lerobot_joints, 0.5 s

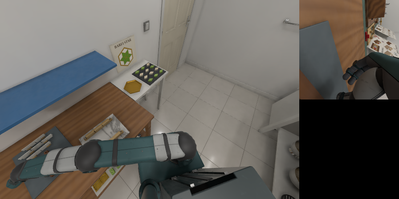R joints -83 72 45 14 -59, 183 816 61, 56 34 -76, -59 81 -8, 27, tips 15 26 125, 24 68 125, 6 68 125. Torso joints 652. Base. Camera 10 155 753, 56 -15 -81, -25 -97 0
{"j1.pos": -82.9, "j2.pos": 72.0, "j3.pos": 45.0, "j4.pos": 13.5, "j5.pos": -58.9, "grip.pos": 29, "thumb_x.pos": 15.0, "thumb_y.pos": 25.6, "thumb_z.pos": 124.5, "index_x.pos": 24.2, "index_y.pos": 68.0, "index_z.pos": 125.0, "middle_x.pos": 6.3, "middle_y.pos": 68.2, "middle_z.pos": 125.1, "t1.pos": 651.5, "forward.pos": 0.0, "left.pos": 0.0, "turn_left.pos": 0.0}

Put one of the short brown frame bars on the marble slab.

{"j1.pos": -81.9, "j2.pos": 61.4, "j3.pos": 69.8, "j4.pos": -5.9, "j5.pos": -65.6, "grip.pos": 29, "thumb_x.pos": 14.9, "thumb_y.pos": 25.7, "thumb_z.pos": 124.5, "index_x.pos": 24.3, "index_y.pos": 68.0, "index_z.pos": 125.0, "middle_x.pos": 6.3, "middle_y.pos": 68.3, "middle_z.pos": 125.1, "t1.pos": 651.5, "forward.pos": 0.1, "left.pos": 0.0, "turn_left.pos": 0.0}
